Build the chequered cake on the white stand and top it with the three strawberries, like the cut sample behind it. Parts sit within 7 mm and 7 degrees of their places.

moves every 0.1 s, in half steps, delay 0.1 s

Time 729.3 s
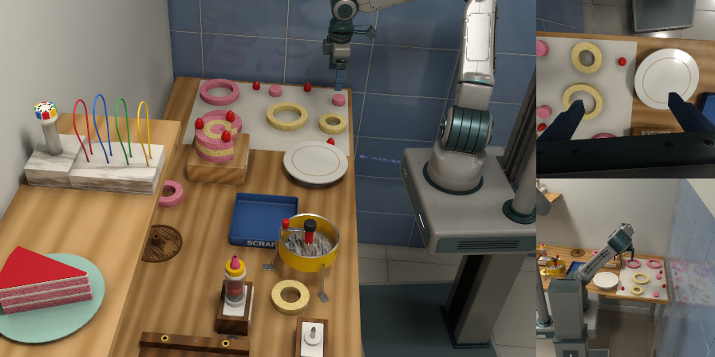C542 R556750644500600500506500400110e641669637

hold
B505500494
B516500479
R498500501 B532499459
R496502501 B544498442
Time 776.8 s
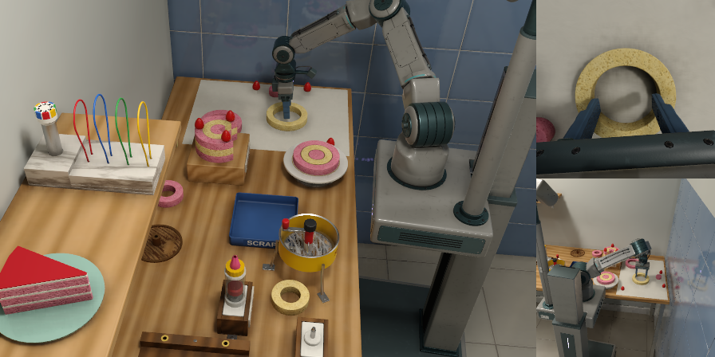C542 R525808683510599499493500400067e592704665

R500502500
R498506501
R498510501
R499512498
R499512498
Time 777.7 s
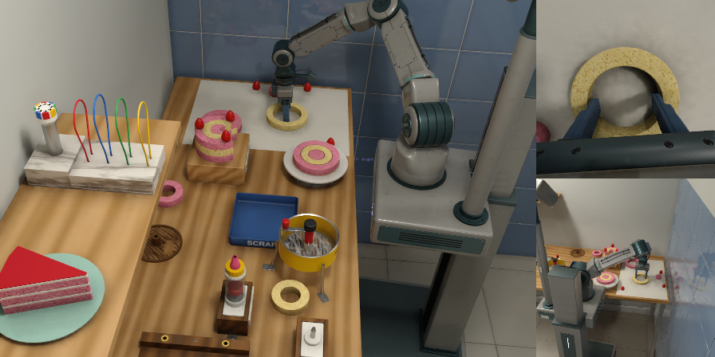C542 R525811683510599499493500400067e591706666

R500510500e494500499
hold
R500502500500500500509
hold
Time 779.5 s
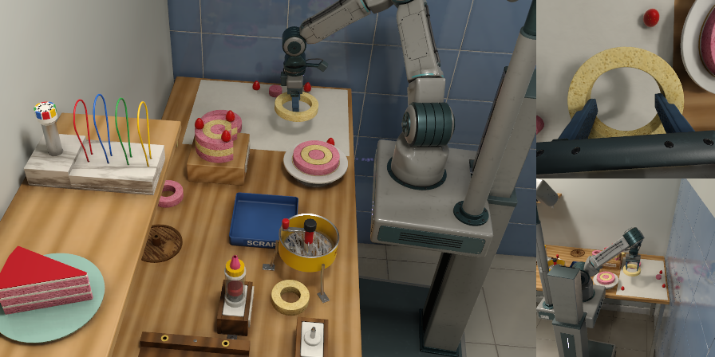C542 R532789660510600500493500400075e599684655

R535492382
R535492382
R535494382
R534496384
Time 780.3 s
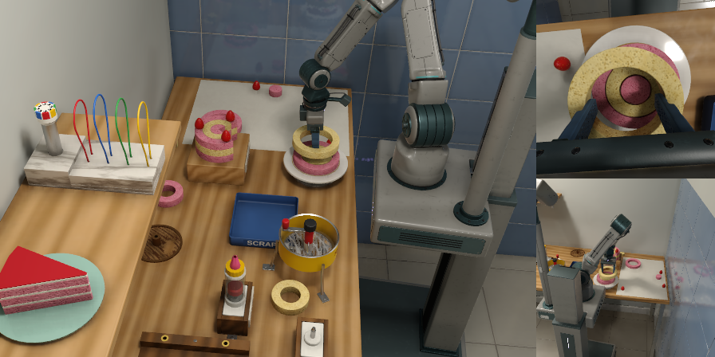C542 R544790615510600500493501400075e596667637

R503520491
R501508497
hold
hold
hold
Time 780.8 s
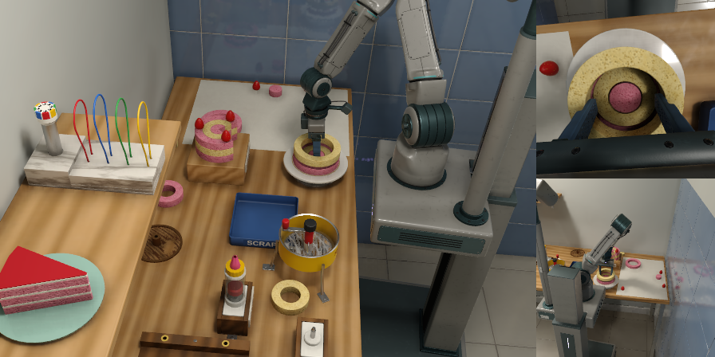C542 R545793613510600499492500400075e592669637

R500502500
R500506500
R500510500
R500510500
hold
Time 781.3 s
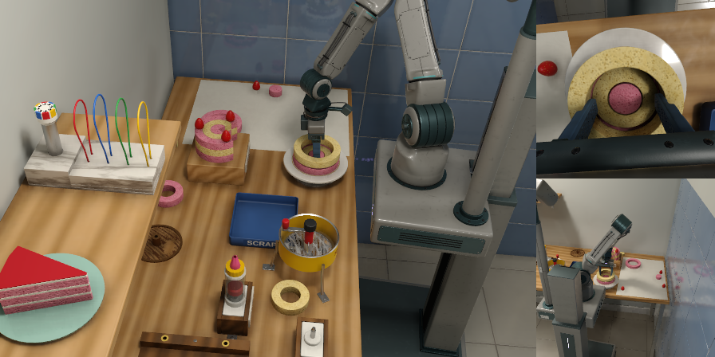C542 R545794613510599499493500400075e591669638

R500502500
hold
R500500500500500500490
hold
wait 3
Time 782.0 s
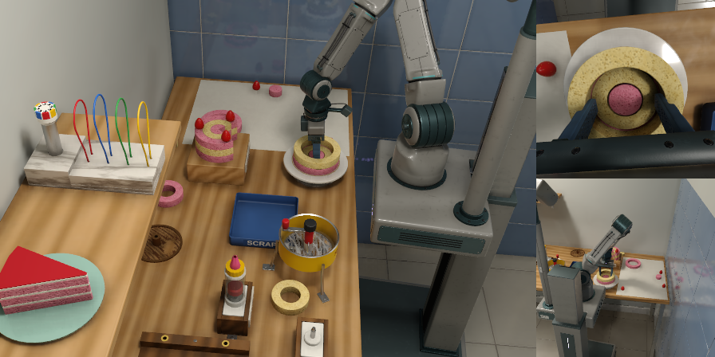C542 R545795613510599499492500400075e591670638

hold
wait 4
R500488500
R500472500
R501444502e541468471
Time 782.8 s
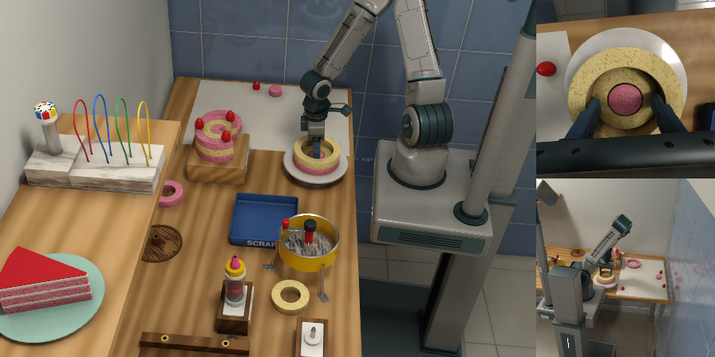C542 R545794613510599499493500400065e591669638

R503424501
R500416500
R500424500500500500460
R500446500500500500460
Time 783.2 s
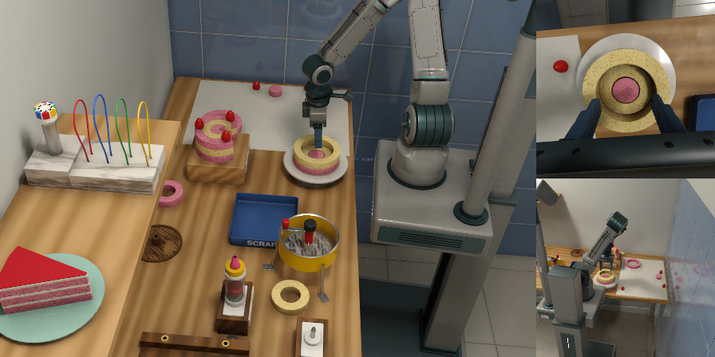C542 R545781613510600499492500400065e601662631

R500466500500500500460
R500484500499500498486
hold
hold
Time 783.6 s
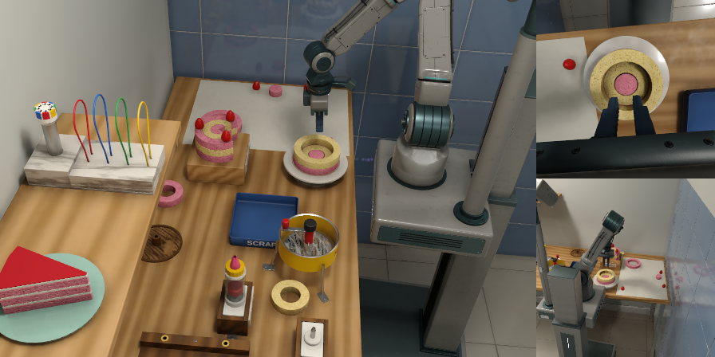C542 R545772613510600500492500400018e607659627

hold
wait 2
R498498501
R494492502502500503500
R486482507504502507500
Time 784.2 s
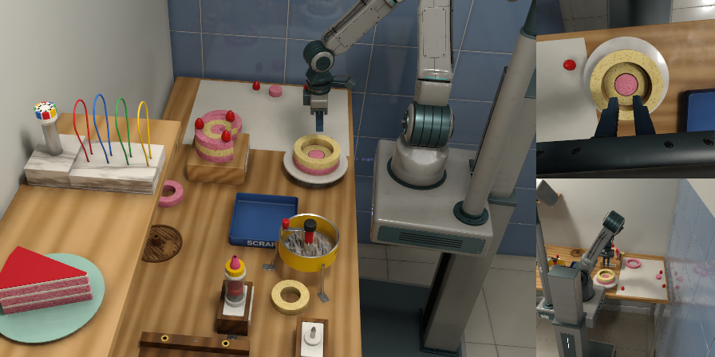C542 R545772613510599499493500400018e607660628

R475470514505506508500
R464454519509508511500
R455440522513508516500
R448426522517510518500e518474440
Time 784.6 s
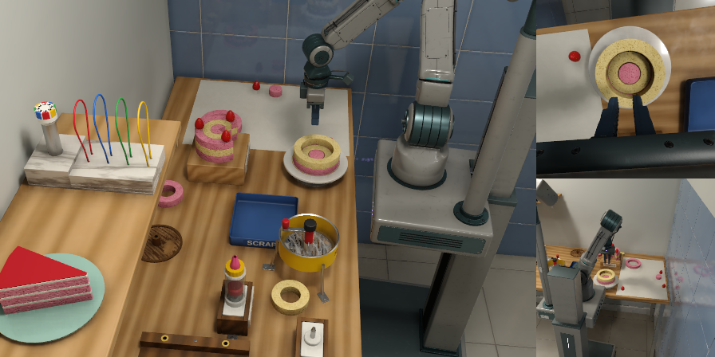C542 R541767616505600503489503401018e609657624

R441416520518510520500e513472429
R434406517519510521500e508472421
R432400509519510521500e502472415
R428396500520510520500e492476407
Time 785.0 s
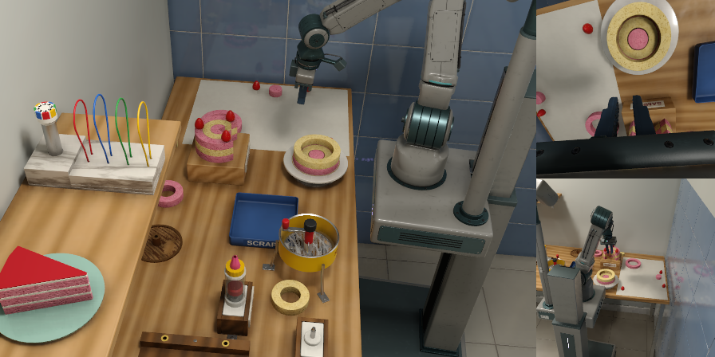C542 R529750620492599515481513403018e612652610

R422400487522508519500e478480402
R416410474521506517500e467486399
R413422462519502514500e452492402
R407440453517500511500e440500408
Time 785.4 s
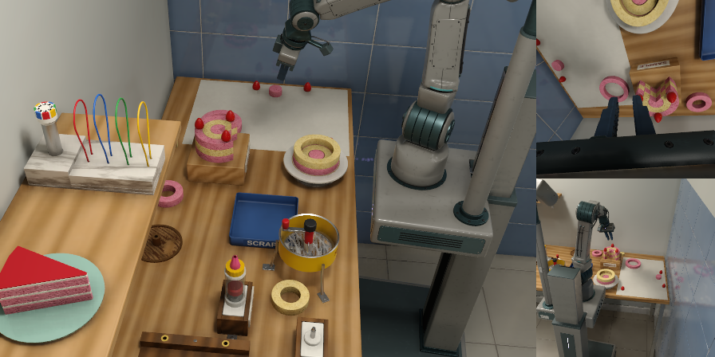C542 R514730618481593530473524407018e608648591

R402464445513500508500e426508417
R398490440508498504500e414516427
R397512434e407524442
R398534435499496498500e400532458
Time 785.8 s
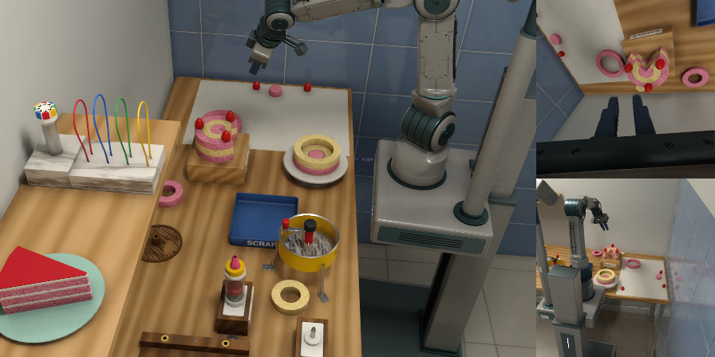C542 R494721607476589538472531409018e594649574

R403554439495496496500e397538474
R407570446491496494500e397542489
R416580452486498493500e401546503
R425584458481500493500e408548513
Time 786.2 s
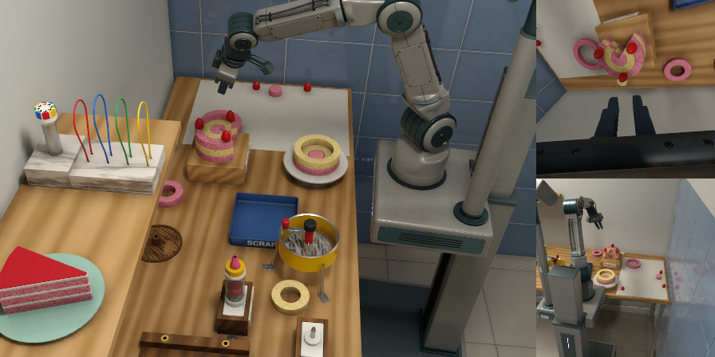C542 R474731595478591535475530408018e573657567

R434584465478500495500e417548523
R441578469478500495500e426546529
R450572475478502495500e437544535
R458562480478502495500e447542535
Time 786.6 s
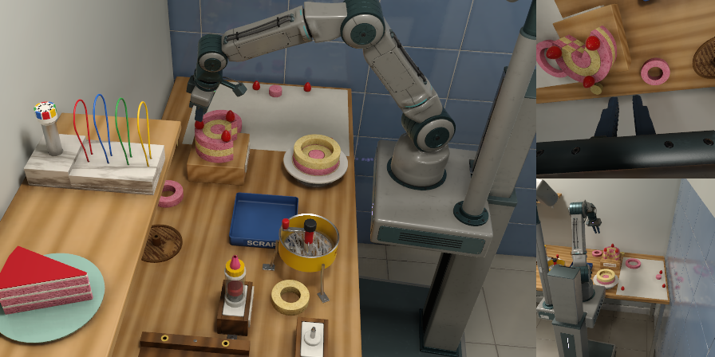C542 R460748587482596522476518405018e555667571

R468552485479504497500e455536534
R473540489482504498500e467530529
R480530492486502500500e476522525
R487522494490502499500
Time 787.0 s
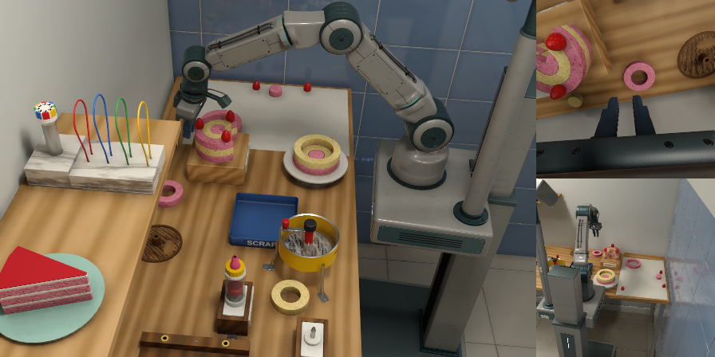C542 R453759584485598509474505404018e545674578

R493510497493502500500
R497504499
hold
hold
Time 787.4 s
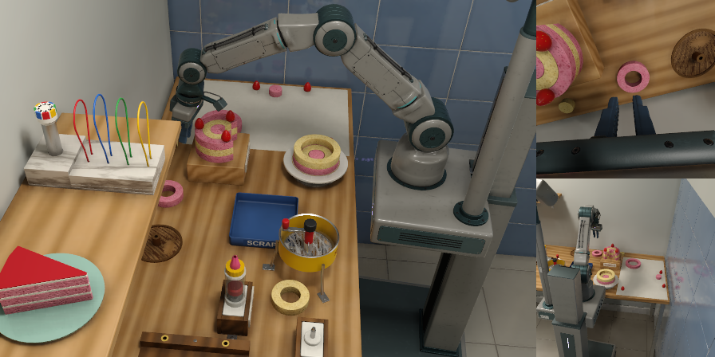C542 R451762583486599504473500404018e543677580

R500502500
R496512501502498499500
R490530499501496497500
R478556500499492496500
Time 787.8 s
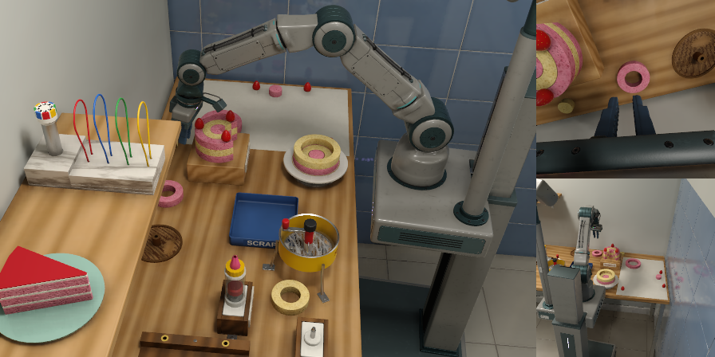C542 R450764583486599504474500404018e542677580

R470580498497490492500
R463596498498486489500
R462602496498484489500
R463602498498484489500
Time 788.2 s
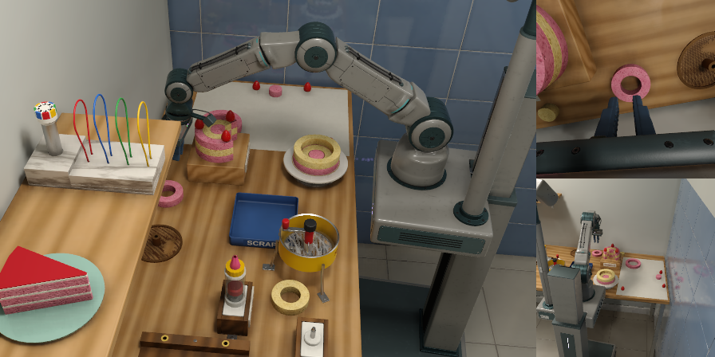C542 R444780583492600502482500402018e533689581

R464600500498486489500
R467594500499488491500
R473584499500490493500
R483560499501494497500
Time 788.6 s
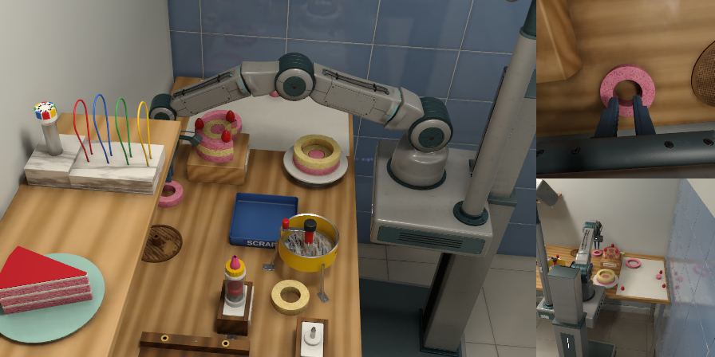C542 R437800583499600500491500400018e522711582

R490538499
R497516499
hold
hold
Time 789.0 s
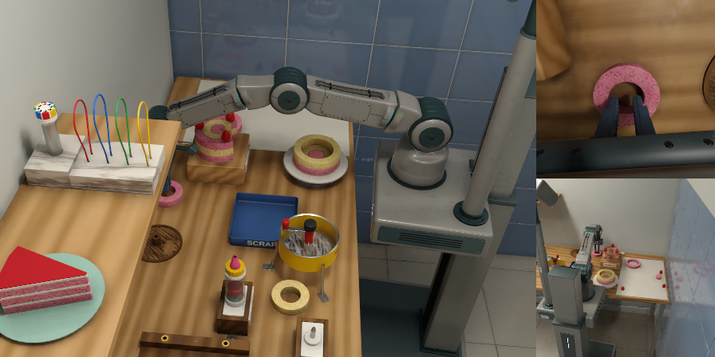C542 R435807582500600501493501400018e519721582

hold
R500502500
R500506500
R500510500
R502512499
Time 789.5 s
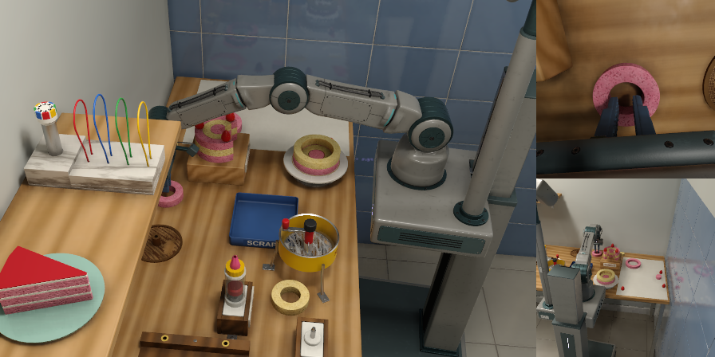C542 R435807582500600501493501400018e519721582

R502512499
R502512499
R500512500
R500512500
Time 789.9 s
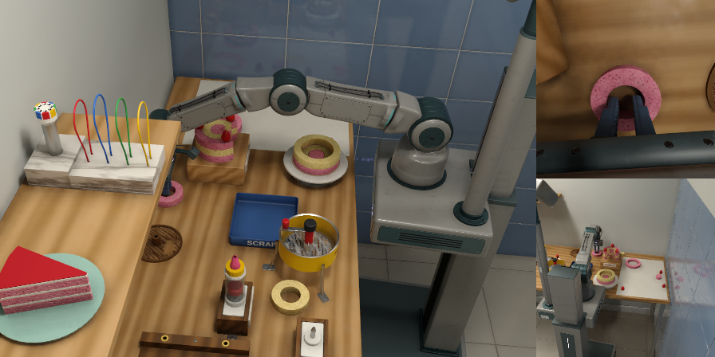C542 R435810582500600501493501400018e519722582

R500512500
R500512500
R500512500
R500510500
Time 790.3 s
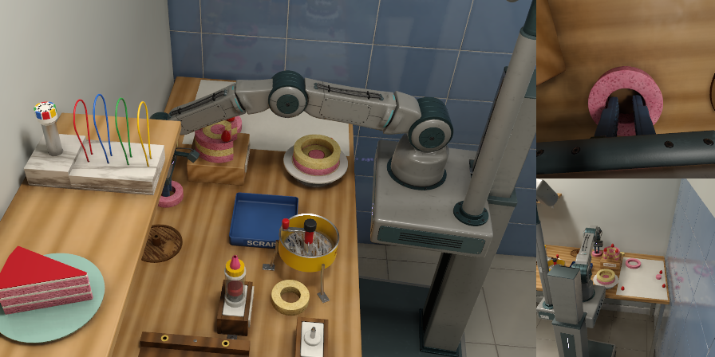C542 R435812582500600501493501400018e518724582

R500506500
R500502500500500500510
hold
hold
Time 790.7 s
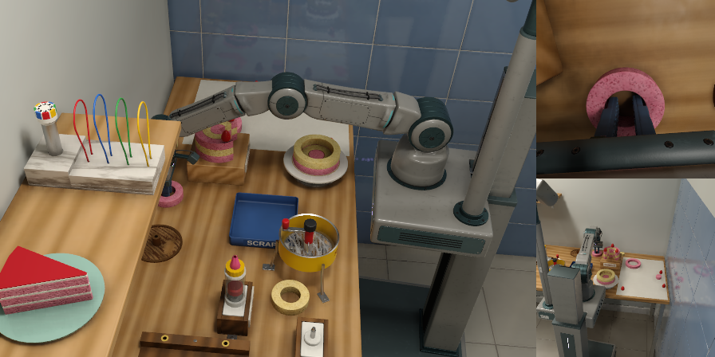C542 R435814582500600501493501400020e518725582

hold
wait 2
R507488500
R519474497
R551460490
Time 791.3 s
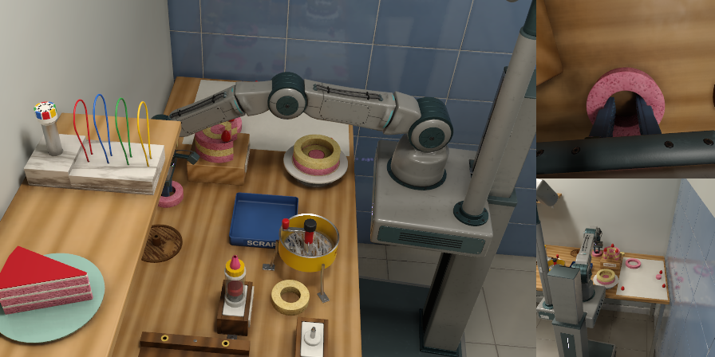C542 R436813582500600501493501400026e518724582

R581456485
R603456482500498500500
R611462482
R612466481
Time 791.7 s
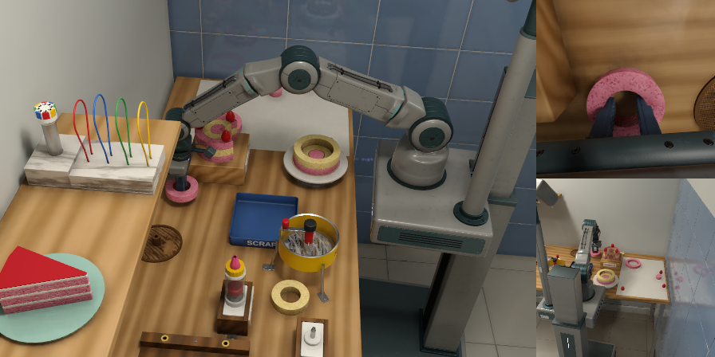C542 R450805580499600501493501400026e526702581

R613466483
R614466487
R614468492
R613468500
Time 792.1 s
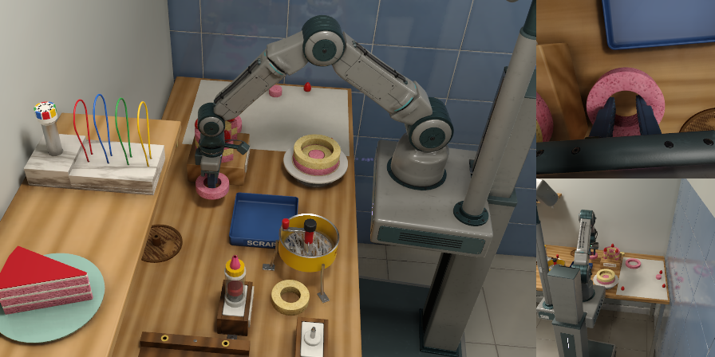C542 R472798576499600501493501400026e539681580

R612466510
R609464524
R607464532
R604466542
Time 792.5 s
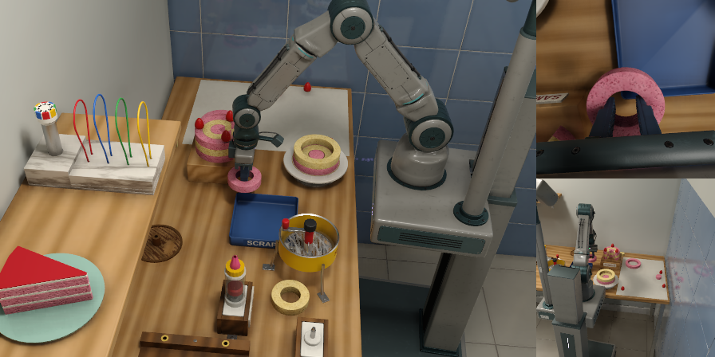C542 R495792578499600501493500400026e554667580

R600466550
R593466561
R590468568
R586470573
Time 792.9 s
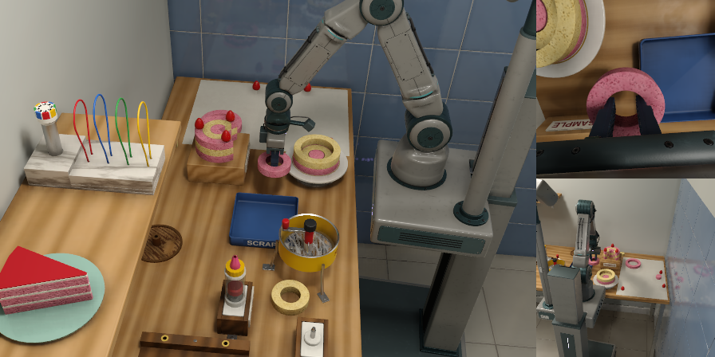C542 R515785587499600500493500400026e570657585

R584474574
R584480577
R584492577
R574514569
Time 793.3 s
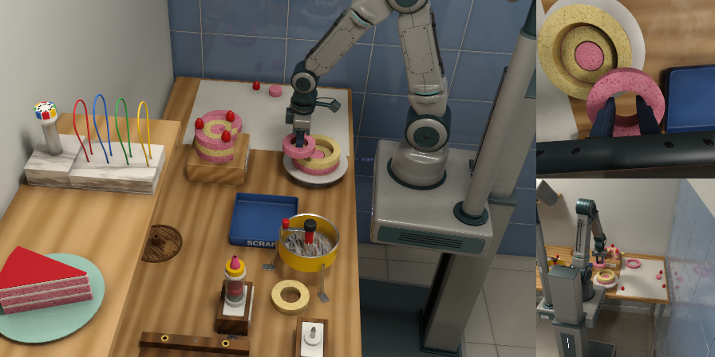C542 R532779602499600500493500400026e585651588

R560536554
R536542534
R515534516
R502518503
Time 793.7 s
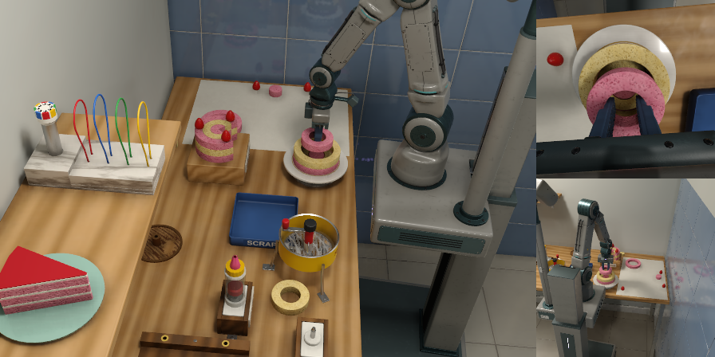C542 R545785613500600500493500400026e587651592

R500506500
hold
hold
hold
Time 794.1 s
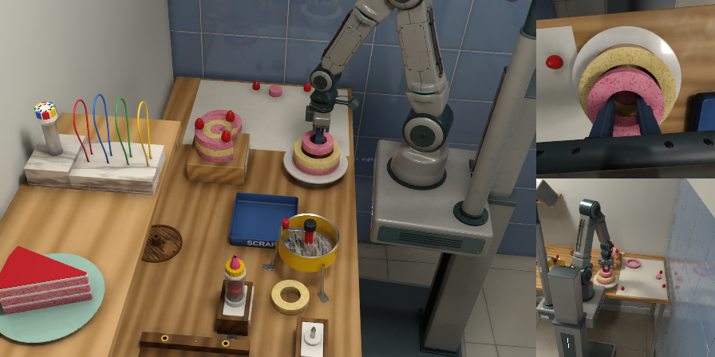C542 R545787614500600500493500400026e585652593

R499502498
R499506498
R499510498
R499510498
R500512500
